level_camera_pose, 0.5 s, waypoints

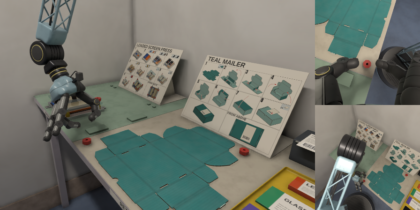R -243 353 719, 49 80 -34, -57 1 -82, 40, tips 0 -33 158, 30 122 160, 0 30 160, -30 125 157. Base. Camera 435, 0 37 93, 100 -1 0
R439588430549580466443501418040t500500500i500500500m500500500r500500500 B500500500

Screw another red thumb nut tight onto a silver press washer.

R439588430501600500442501418040t500499500i500504496r500499500
